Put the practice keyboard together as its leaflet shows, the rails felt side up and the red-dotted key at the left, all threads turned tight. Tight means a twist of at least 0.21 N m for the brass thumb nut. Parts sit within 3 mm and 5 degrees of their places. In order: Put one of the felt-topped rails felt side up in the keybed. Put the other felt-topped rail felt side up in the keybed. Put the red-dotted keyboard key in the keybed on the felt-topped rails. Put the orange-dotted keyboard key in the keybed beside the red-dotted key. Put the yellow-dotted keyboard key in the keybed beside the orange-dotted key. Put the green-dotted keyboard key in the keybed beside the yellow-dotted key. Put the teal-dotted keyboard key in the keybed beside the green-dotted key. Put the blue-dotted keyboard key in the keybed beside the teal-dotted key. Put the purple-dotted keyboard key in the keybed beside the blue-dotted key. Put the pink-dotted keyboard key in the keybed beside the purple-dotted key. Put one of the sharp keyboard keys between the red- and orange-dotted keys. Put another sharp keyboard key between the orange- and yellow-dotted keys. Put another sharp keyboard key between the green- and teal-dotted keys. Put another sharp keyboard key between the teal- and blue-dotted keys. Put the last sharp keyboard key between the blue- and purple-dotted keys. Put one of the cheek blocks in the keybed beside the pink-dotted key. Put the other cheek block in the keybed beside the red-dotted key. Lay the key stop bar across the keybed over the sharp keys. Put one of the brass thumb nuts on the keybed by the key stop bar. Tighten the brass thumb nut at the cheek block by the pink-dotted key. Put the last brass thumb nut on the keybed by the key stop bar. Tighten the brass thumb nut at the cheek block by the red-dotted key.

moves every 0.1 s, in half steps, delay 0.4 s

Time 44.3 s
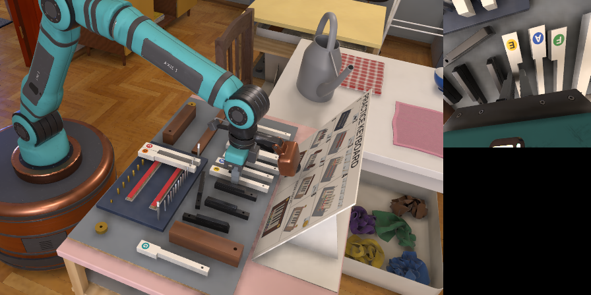C540 R523675432500600500536500593011

R338470510
R332494511
R342508511
R368516509
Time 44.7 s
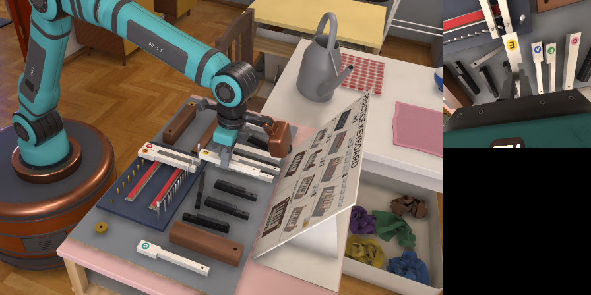C540 R507661433500600500536500593011

R398518506
R436522504
R464522504
R486520502
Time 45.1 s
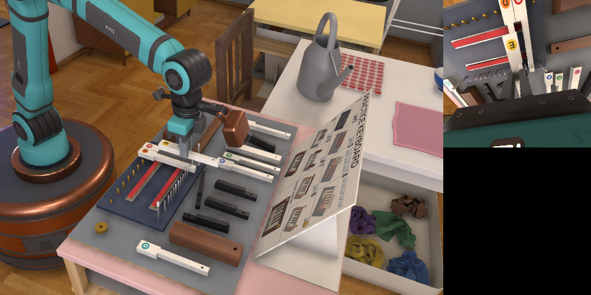C540 R481661434500600500536500593011

R494512503
hold
R498500502
hold
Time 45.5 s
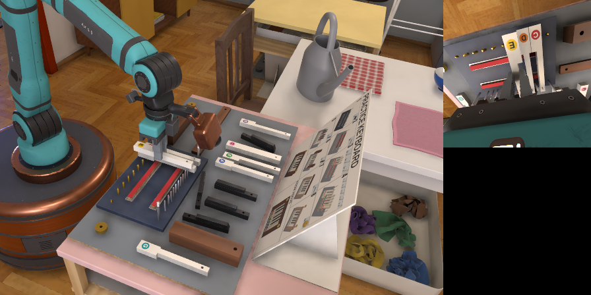C540 R473664435500600500536500593011

hold
hold
R500500500
R500504500
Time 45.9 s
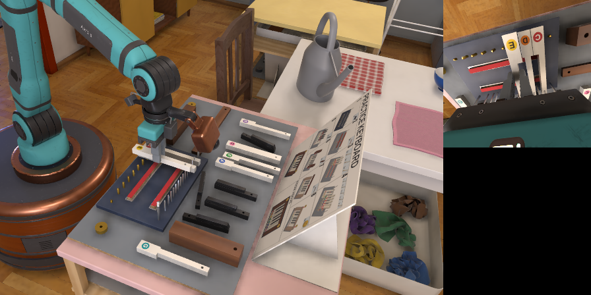C540 R472666435500600500536500593011

R500506500
R498508500
R498510500
R498510502
R500512502
R500510502
